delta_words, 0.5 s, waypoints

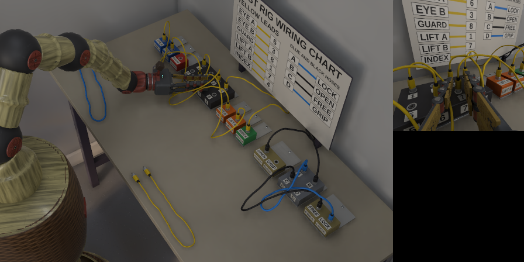R 33 1433 1391, 98 13 14, 14 -3 -99, 25. Base. Camera 1502, 1 78 63, 100 -1 0

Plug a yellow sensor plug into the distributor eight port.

R left 52 up 37 near 7 tipnear 8 ccw 6 B500500500
